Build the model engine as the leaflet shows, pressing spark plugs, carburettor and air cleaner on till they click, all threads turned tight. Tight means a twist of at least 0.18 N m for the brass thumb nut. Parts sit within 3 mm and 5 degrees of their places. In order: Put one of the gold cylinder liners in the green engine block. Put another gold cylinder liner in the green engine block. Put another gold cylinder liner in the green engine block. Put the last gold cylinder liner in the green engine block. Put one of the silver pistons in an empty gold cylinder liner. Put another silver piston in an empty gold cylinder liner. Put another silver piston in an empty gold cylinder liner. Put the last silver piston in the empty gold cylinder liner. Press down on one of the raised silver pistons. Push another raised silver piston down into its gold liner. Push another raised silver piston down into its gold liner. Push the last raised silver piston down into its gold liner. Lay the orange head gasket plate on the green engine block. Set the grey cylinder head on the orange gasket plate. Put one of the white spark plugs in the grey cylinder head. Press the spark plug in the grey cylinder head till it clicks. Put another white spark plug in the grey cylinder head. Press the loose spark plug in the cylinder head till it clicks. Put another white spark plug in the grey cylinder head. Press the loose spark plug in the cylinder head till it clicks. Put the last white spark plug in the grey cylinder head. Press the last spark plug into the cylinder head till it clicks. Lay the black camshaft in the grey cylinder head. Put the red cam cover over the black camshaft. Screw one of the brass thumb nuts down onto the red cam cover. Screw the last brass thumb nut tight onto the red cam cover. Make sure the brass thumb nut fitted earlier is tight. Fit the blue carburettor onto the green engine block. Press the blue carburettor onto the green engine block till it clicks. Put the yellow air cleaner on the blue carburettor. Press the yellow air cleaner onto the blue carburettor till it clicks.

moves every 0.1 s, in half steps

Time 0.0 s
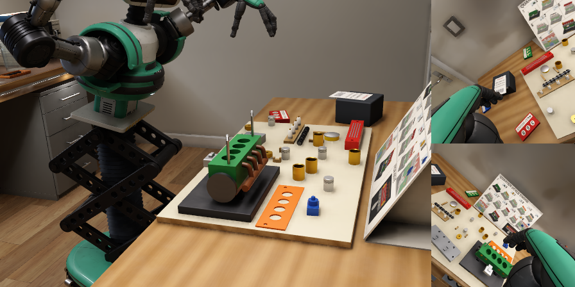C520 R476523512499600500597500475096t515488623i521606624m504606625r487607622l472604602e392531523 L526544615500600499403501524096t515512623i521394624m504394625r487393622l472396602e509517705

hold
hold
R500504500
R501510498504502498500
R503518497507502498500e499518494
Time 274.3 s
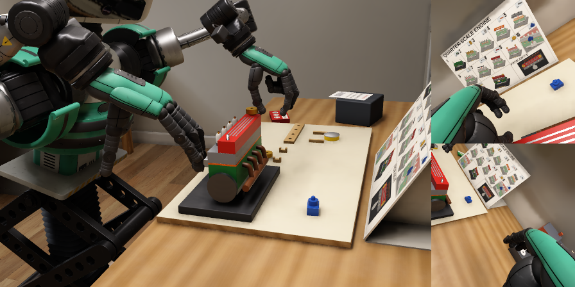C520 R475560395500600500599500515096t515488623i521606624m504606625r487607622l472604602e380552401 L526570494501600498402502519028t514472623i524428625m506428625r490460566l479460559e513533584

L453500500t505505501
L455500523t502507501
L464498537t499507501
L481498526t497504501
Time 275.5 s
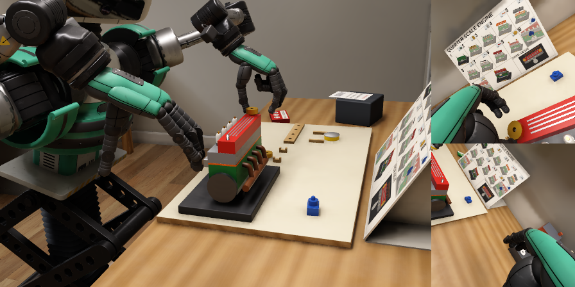C520 R475560395500600500599500515096t515488623i521606624m504606625r487607622l472604602e380552401 L521570501501600498402502519040t515483625i524428625m506428625r490460566l479460559e512534590

L534500478t501493499
L519500464t504491499e504492470
L498498459t506492500
L477498462t508496500
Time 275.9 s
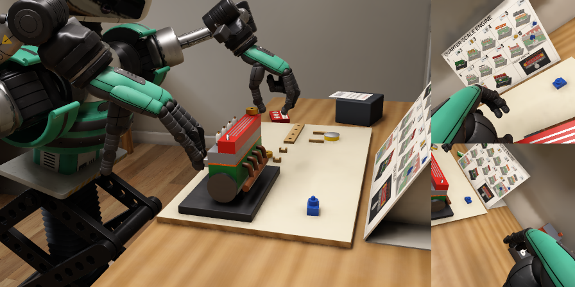C520 R476559396500600500599500515096t515488623i521606624m504606625r487607622l472604602e379551401 L527570496501600498402502519032t510476623i524428625m506428625r490460566l479460559e513533586

L458502478t507501501
L451500496t505504501
L458498522t500505501
L468498538t498504500
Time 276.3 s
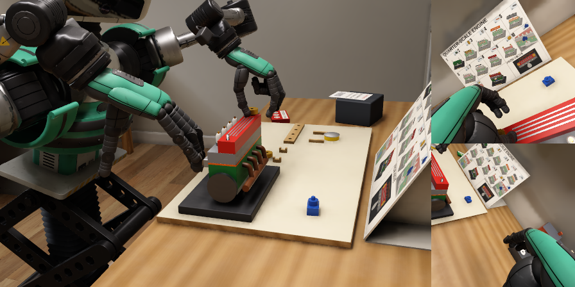C520 R475560395500600500599500515096t515488623i521606624m504606625r487607622l472604602e379551401 L518570494502600498402502519032t518475624i524428625m506428625r490460566l479460559e513533583

L484498528t497503500
L495498509
hold
Lt499500500
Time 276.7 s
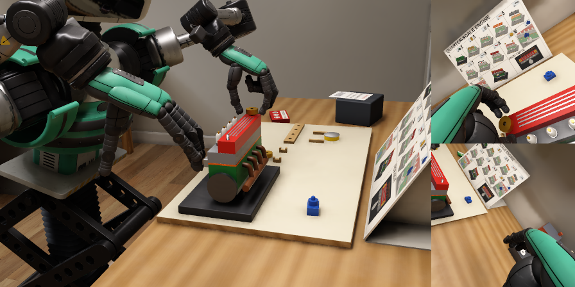C520 R475560395500600500599500515096t515488623i521606624m504606625r487607622l472604602e379551401 L516570498502600497402502519035t516478624i524428625m506428625r490460566l479460559e512533586

L503500503
L520500514
L537502521e494502529
L547502513
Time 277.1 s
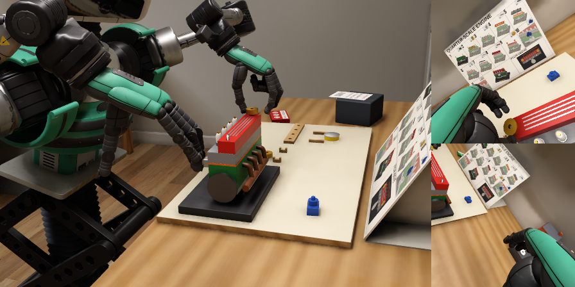C520 R475560395500600500599500515096t515488623i521606624m504606625r487607622l472604602e379551401 L520570500501600498402502519038t515481625i524428625m506428625r490460566l479460559e512533590

L545500499
L536500478t501493500
L522500461t504493500
L500498450t506493500
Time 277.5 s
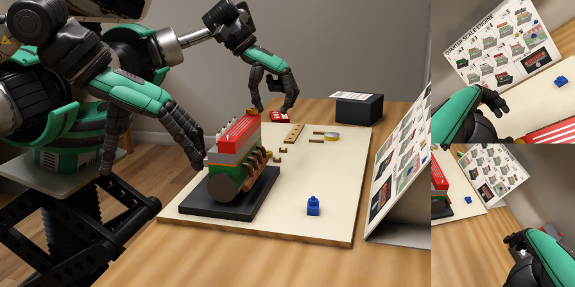C520 R475559396500600500599500515096t515488623i521606624m504606625r487607622l472604602e379551401 L528570497501600498402502519034t511478624i524428625m506428625r490460566l479460559e512534587

L477498450
L456498474t502500500
L448500503t500502500
L456498534t499503500e495492525
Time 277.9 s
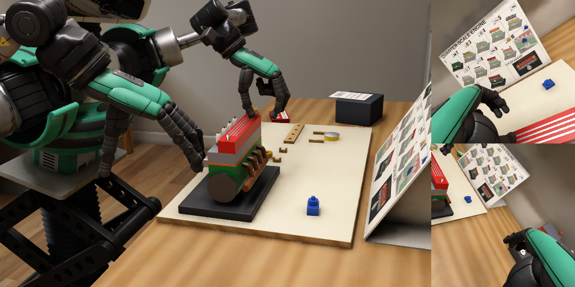C520 R475560395500600500599500515096t515488623i521606624m504606625r487607622l472604602e379551401 L520570491502600498402502519032t516476624i524428625m506428625r490460566l479460559e513533580

L472498549
L486498535
hold
hold
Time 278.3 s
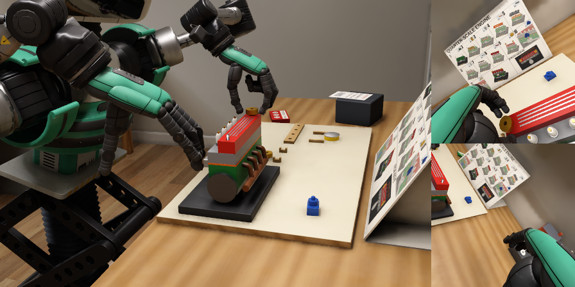C520 R475559395500600500599500515096t515488623i521606624m504606625r487607622l472604602e379551401 L516569498502600497402502519035t515478624i524428625m506428625r490460566l479460559e512532587

hold
Lt500497500i500503500m500502501
Lt500495500i500505500m500504501
Lm500504500
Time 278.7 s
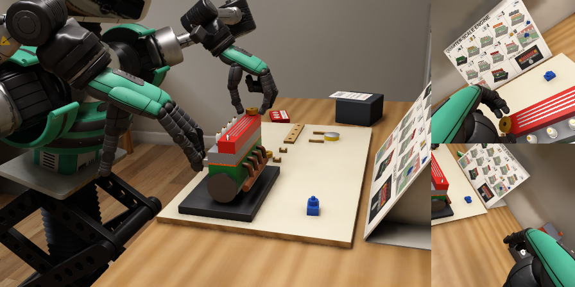C520 R475560395500600500599500515096t515488623i521606624m504606625r487607622l472604602e379551401 L516569498502600497402502519033t515477624i524430625m506429625r490460566l479460559e512532586

Lt500495500i500505500m500506500
L500500500t499496500i500505500m500506500
Lt499496500i500505500
Lt500501500i500505500m500501500
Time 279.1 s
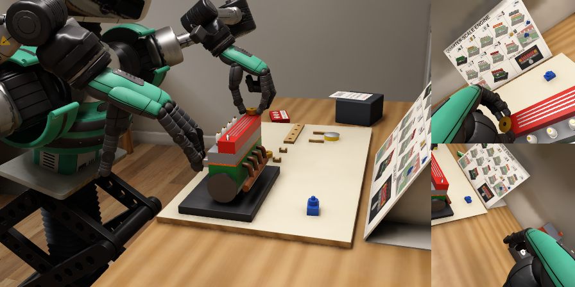C520 R475560395500600500599500515096t515488623i521606624m504606625r487607622l472604602e379551401 L516569498502600497402502519021t515472625i524436626m506435626r490460566l479460559e512532586

L500500500500502500500t500494498i499503499m500503498
L500500500500506500500t501484495i498507497m500508496r500500498l500500498
L499500502500528500500t502478493i498509496m500510495r500500497
L499498502500550500500m500510496l501500497
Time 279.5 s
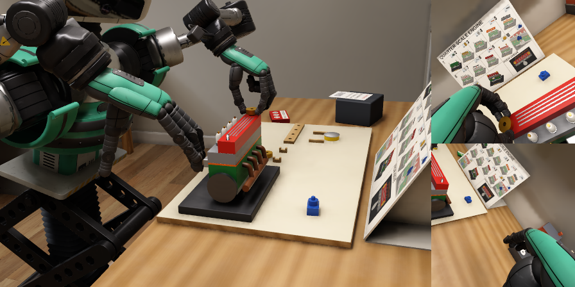C520 R475560395500600500599500515096t515488623i521606624m504606625r487607622l472604602e379551401 L516570498501600498404502528019t515471624i524437625m506437625r490460564l478460558e512533589

L500498500498562499500r500500497
L500498500500564497500t501481494r500500497l501499498
L498498499500562497500l500500498
L498498499500562500500t501479493i498509497r500500497l500500498
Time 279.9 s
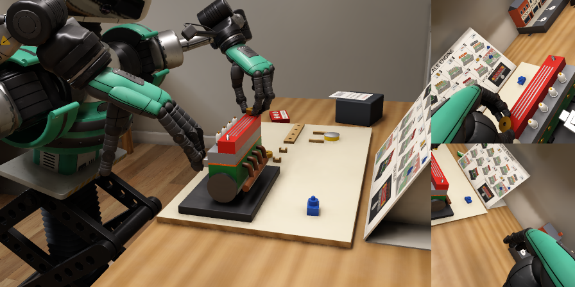C520 R475560395500600500599500515096t515488623i521606624m504606625r487607622l472604602e379551401 L516570498502600498431503572018t516471624i524438625m506437625r491460561l479460555e510540599

L500498500500562500500l500500498
L500498500500562497500t501478492i498510497m500511496r500500497l500499498
L498498499500562497500t501477492l500499498
L498498499501564498500t501476491i498511496r499499498l500499498
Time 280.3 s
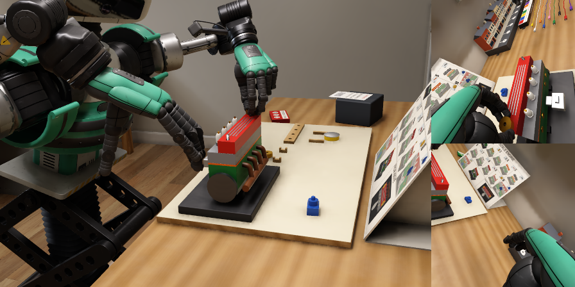C520 R475559395500600500599500515096t515488623i521606624m504606625r487607622l472604602e379551401 L516570498502600498472502596018t516471624i524438625m506437625r491460558l479459552e509545604

L500498500501564498500t502473490i498512496m499513494
L500498500500562497500l500499499
L500498497500562497500r500499499
L498498499501564498500
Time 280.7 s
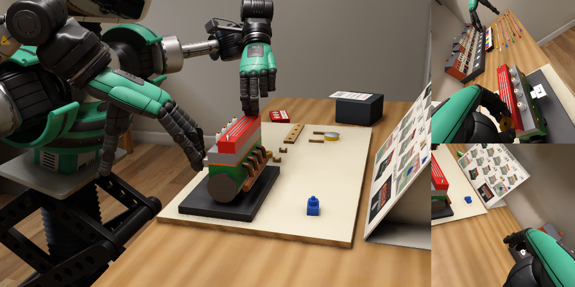C520 R475559395500600500599500515096t515488623i521606624m504606625r487607622l472604602e379551401 L516570498502600498519502598017t518470624i523438625m505439625r490459557l478458551e511550601

L500498500501564498500
L500498500501562498500r500498499
L498498499501562498500
L498498499501564498500
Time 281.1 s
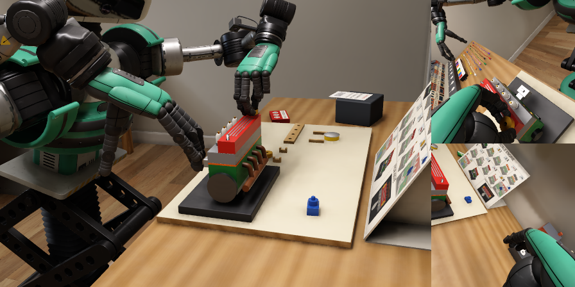C520 R475560395500600500599500515096t515488623i521606624m504606625r487607622l472604602e379551401 L516570498502600497561501579017t519470624i524438625m505439625r490457556l478458551e514553593

L497498500501564498500
L497498500503564497500
L497498500503564497500
L497498500503564497500
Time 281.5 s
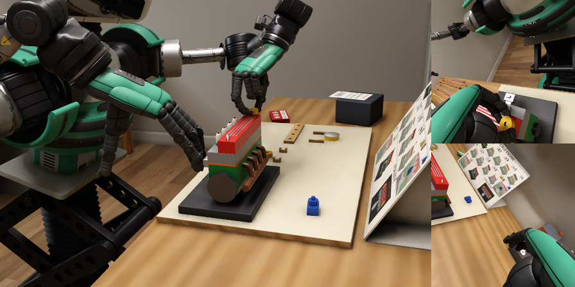C520 R475560395500600500599500515096t515488623i521606624m504606625r487607622l472604602e379551401 L516570498502600496591500542016t520470624i523438625m505439625r490457556l478458551e516554581

L497498500503564497500
L499498502503564497500
L499498502503564497500
L497498500503564497500
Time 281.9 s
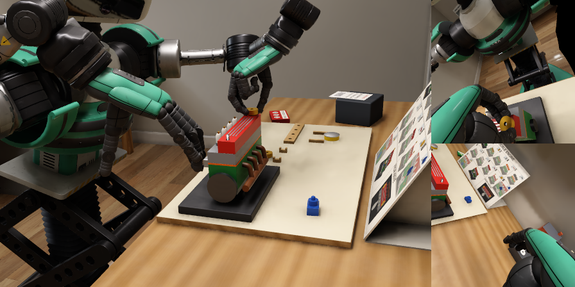C520 R475560395500600500599500515096t515488623i521606624m504606625r487607622l472604602e379551401 L516570498501600496600498495016t520470624i523438625m505439624r490457556l478458551e516553569

L499498502503564497500
L500498503503562497500
L500498503503562497500t497477491i498511496m501509496
L500498503501558498500t497482494i499509497m501507497
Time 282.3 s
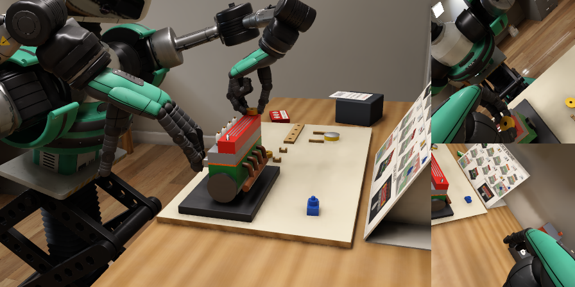C520 R475560395500600500599500515096t515488623i521606624m504606625r487607622l472604602e379551401 L516570498502600496587497451016t521470624i523437625m505439624r490457556l478458551e513533563

L502498504501536498500t497479493i499510497m501508497
L502498504501514498500t497476491i499512496m500509496
Lt498473490i498513496m500511495
hold
L500500503500500500500
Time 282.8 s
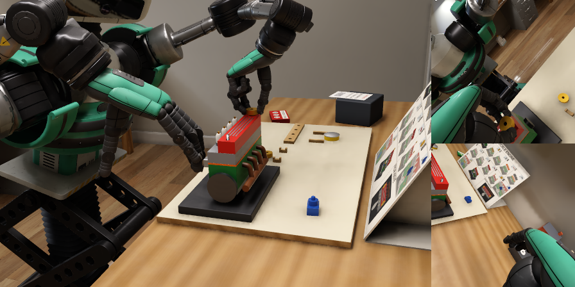C520 R475560395500600500599500515096t515488623i521606624m504606625r487607622l472604602e379551401 L516570498501600497581497441016t520470624i524438625m505439625r490457556l478458551e510526560

hold
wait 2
L500498503t498477492i498511497m500509496e494488501
L502498504t499490497i499504498m500504498e493484502
Lt500501500i500499500m500499500e495488503
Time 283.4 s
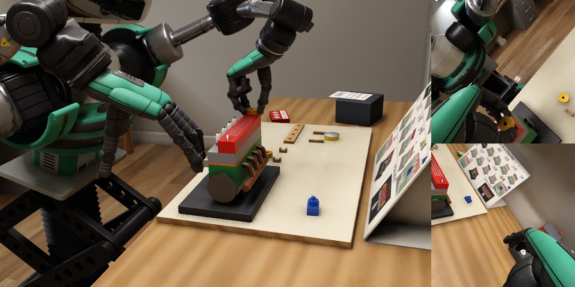C520 R475560395500600500599500515096t515488623i521606624m504606625r487607622l472604602e379551401 L516570498501600497581497441016t520470624i524438625m504439625r490457556l478458551e509524560

Lt500501500i500499500
Lt500502500i500499500m500499500
L500498503500494500500t500501500i500498500m500498500
L500498500502460501500t500504500i500495500m500496500
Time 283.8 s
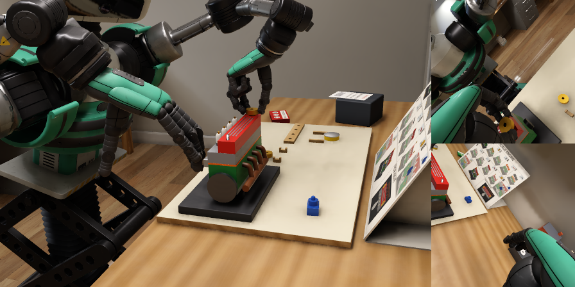C520 R475560395500600500599500515096t515488623i521606624m504606625r487607622l472604602e379551401 L516570499501600497582497443022t520473624i524436625m504436625r490457556l478458551e509523560

L500498500505422504500t497507500i500493500m501492500r500501502l500500503e506500536
L500498500505406504500t496506500i500494500r500502506l501502505
L499498502500404503500t496503500m501495500r500502505l500501503e510512579
L497498500499402502500i500498500m501499500r500503504l501502505e517536589
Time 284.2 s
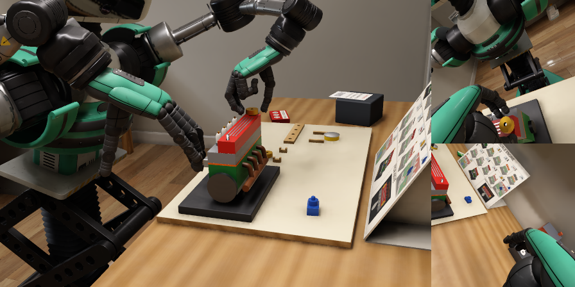C520 R475560395500600500599500515096t515488623i521606624m504606625r487607622l472604602e379551401 L516569499500600500600500503035t517479625i524429625m505428625r490459560l479460555e510524572

L497500500499402502500t498500500m501500500r500502503l500501504e513546594
L499498502499402502500r500501503
L499498502500402500500r500500502
L500496500500402500500r500500502
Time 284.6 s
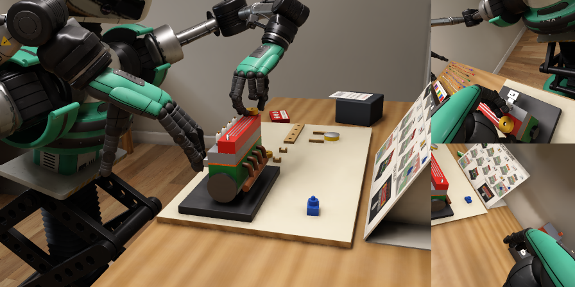C520 R475560395500600500599500515096t515488623i521606624m504606625r487607622l472604602e379551401 L516569499500600500572500569036t515479625i524428625m506428625r490461564l478461559e510529591

L497498500499410502500r500500502l501500501
L497498500497444500500
Lr500499501
hold
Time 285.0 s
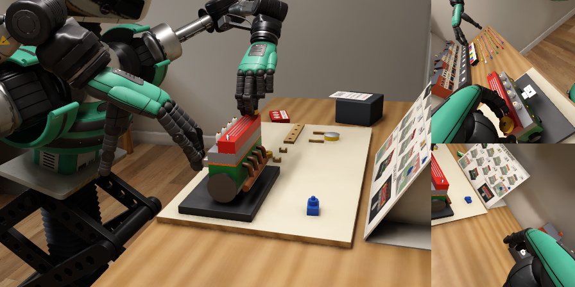C520 R475559395500600500599500515096t515488623i521606624m504606625r487607622l472604602e379551401 L516569499500600499536501593036t515479625i524428625m506428625r490461566l479461560e506528601

L501500498500500500500
L500500500
Lt500497500i500502500m500503500
L501500498t500494500i500504500m500505500
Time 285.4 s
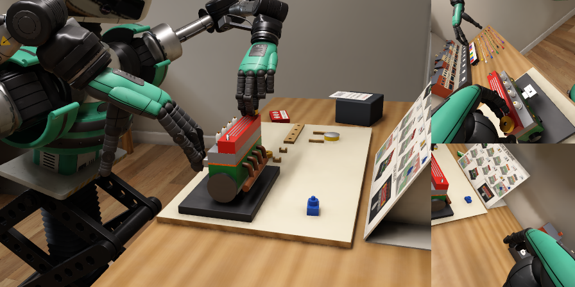C520 R475560395500600500599500515096t515488623i521606624m504606625r487607622l472604602e379551401 L516569499500600499536501593035t515478625i524428625m506429625r490460566l479461560e506528601

L504500495i500504500m500505500
L503500497t500495500i500504500m500505500
Lt500495500i500504500m500505500
Lt500495500i500504500m500505500
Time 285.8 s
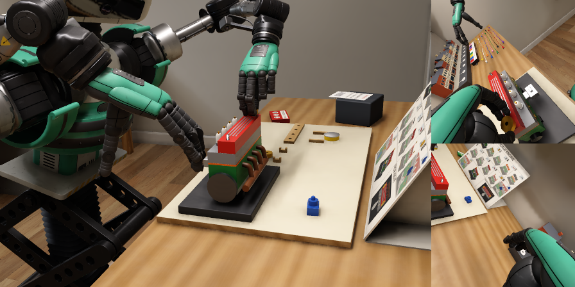C520 R475560395500600500599500515096t515488623i521606624m504606625r487607622l472604602e379551401 L516569498500600499536501593023t515472625i524433625m506435625r490460566l479461560e506528600

Lt500501500i500504500m500505500
Lt500501500i499500500m500502500
L500500500t501489497i499505499m500505498r500500499l500500499
Lt502477493i498509497m499509496r500500497l500500497
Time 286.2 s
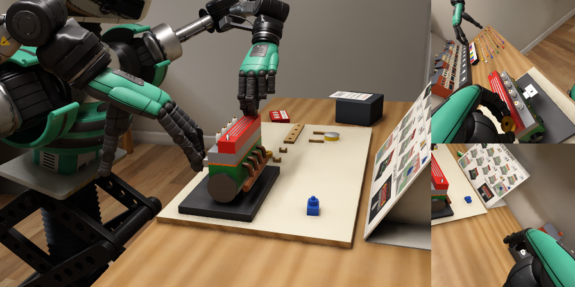C520 R475560395500600500599500515096t515488623i521606624m504606625r487607622l472604602e379551401 L516569498500600499536501593020t515472625i523435625m506438626r490460566l479461560e506528600

Lt503469489i498513496m499513494
Lt503471489r500500497
Li499514496r500500497l501500498
Ll501499498
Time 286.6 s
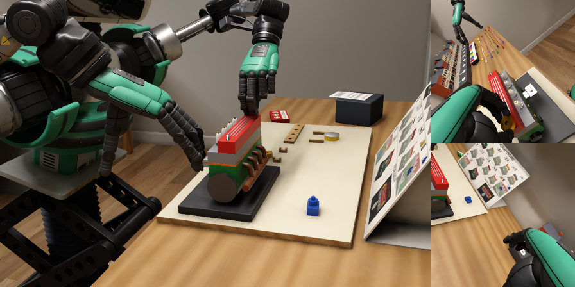C520 R475560395500600500599500515096t515488623i521606624m504606625r487607622l472604602e379551401 L517569498500600499536501593017t515469624i524436625m506439625r491460562l479460556e506528600

Lt503472489r500500497l501499498
Lr500500497l500500498
L498498499500502500500
L498500499500516500500r499499497l500500498
L498500499500530500500
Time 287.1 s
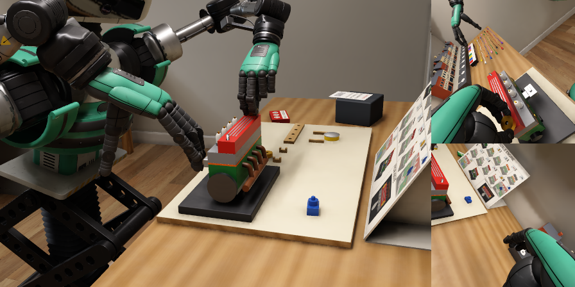C520 R475560395500600500599500515096t515488623i521606624m504606625r487607622l472604602e379551401 L517569498500600499541501591016t515469624i525436626m506439625r491460558l479460554e507528599

L500500500500536500500
L497500500500538500500i497514495r500499499l500499498
L497500500500538500500
L499500502501538498500
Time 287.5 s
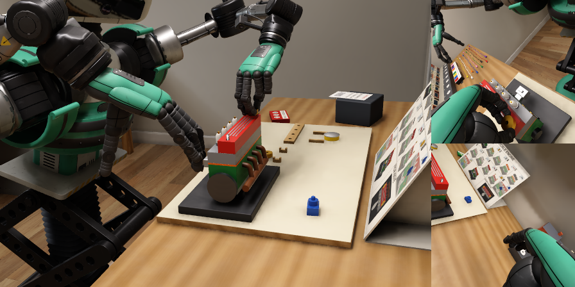C520 R475560395500600500599500515096t515488623i521606624m504606625r487607622l472604602e379551401 L517569498499600499564501577016t518469624i524435626m505440625r490459557l478459551e510531594

L499498502501538498500t500472489r500498499l500499499
L499498502500538500500
L499500502500538500500
L496500502500536500500
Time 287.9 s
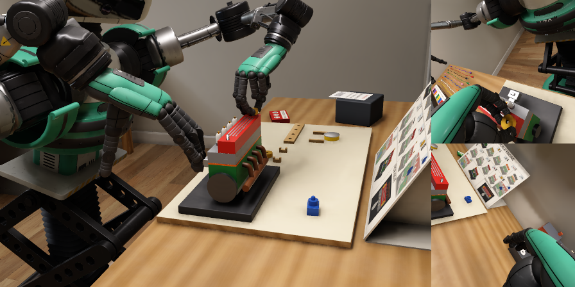C520 R475560395500600500599500515096t515488623i521606624m504606625r487607622l472604602e379551401 L517569498500600499583501556016t521468624i524434626m505441625r490457556l478458551e513534586

L496498502500536500500
L499498502500538500500
L499498502501538498500
L497498503501536498500
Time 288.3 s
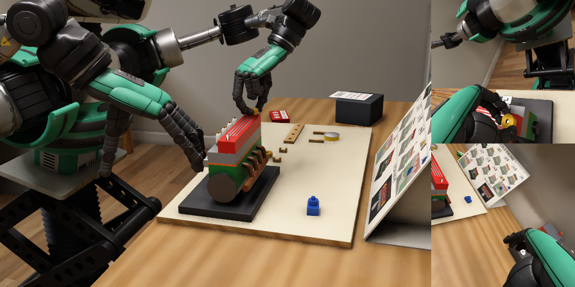C520 R475560395500600500599500515096t515488623i521606624m504606625r487607622l472604602e379551401 L517569497500600499595501531015t523467624i524434626m505441625r490457556l478458551e514535579

L497498503500528500500
L499498502500518500500
L500498503501514498500
L500498503501514498500
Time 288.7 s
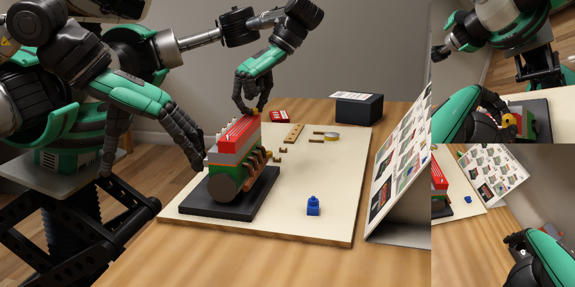C520 R475560395500600500599500515096t515488623i521606624m504606625r487607622l472604602e379551401 L517570497499600499599501516014t524467624i523433626m505442624r490457556l478458551e514536574

L499498504501512498500
L500498503500512500500
L499498502500514500500
L499498502501514498500
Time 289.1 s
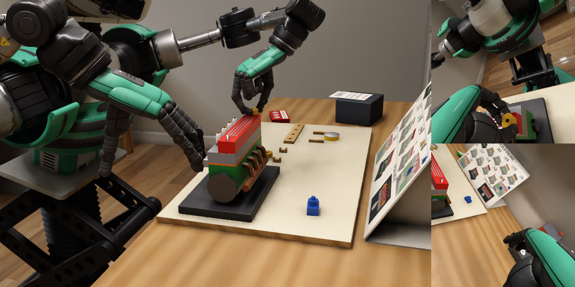C520 R475560395500600500599500515096t515488623i521606624m504606625r487607622l472604602e379551401 L517570497499600499600501507013t526466624i523433626m505442624r490457556l478458551e514536571

L500498503501512498500
L500498503500512500500
L500498503500514500500
L499498502501514498500
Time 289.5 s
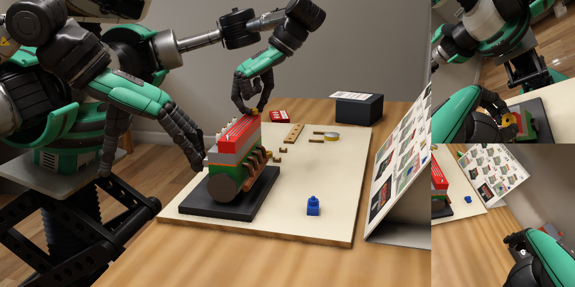C520 R475560395500600500599500515096t515488623i521606624m504606625r487607622l472604602e379551401 L517570497499600499600501499013t526466624i523433626m505442624r490457556l478458551e514537569

L499498502501512498500
L500498503498512499500
L502498501498514499500
L502498501501514498500
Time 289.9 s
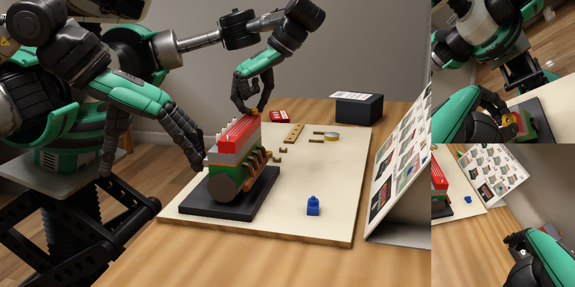C520 R475560395500600500599500515096t515488623i521606624m504606625r487607622l472604602e379551401 L517570497499600499599501488012t527465623i523433626m505443624r490457556l478458551e514537567

L502498501501514498500
L502498501500514500500
L500498503500524500500
L500498503501530498500
